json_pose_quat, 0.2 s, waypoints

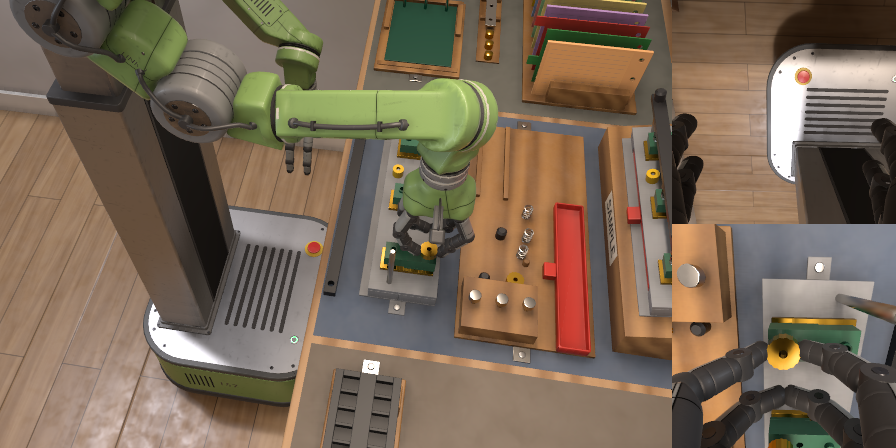R 399 -219 892, 0 0 -100, -100 -5 0, 18, tips 18 -17 146, 18 17 146, -18 5 141, -18 -5 141. L 126 179 603, 0 0 -100, 0 -100 0, 126, tips 18 74 147, 18 -74 147, -18 -74 147, -18 74 147. Base. Camera 357 -750 1692, -10 55 -83, 99 17 -1
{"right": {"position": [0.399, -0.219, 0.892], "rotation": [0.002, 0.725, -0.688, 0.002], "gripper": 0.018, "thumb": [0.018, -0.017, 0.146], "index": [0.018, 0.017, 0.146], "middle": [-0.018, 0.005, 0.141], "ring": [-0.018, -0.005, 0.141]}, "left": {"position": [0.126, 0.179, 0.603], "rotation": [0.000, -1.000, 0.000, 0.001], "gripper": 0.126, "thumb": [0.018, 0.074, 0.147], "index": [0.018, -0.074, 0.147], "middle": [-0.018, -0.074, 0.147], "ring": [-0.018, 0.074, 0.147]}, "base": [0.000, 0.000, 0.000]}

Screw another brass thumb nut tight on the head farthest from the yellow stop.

{"right": {"position": [0.407, -0.220, 0.893], "rotation": [0.002, 0.541, -0.841, 0.001], "gripper": 0.003, "thumb": [0.018, 0.002, 0.137], "index": [0.018, -0.011, 0.133], "middle": [-0.018, -0.009, 0.134], "ring": [-0.018, 0.010, 0.134]}}
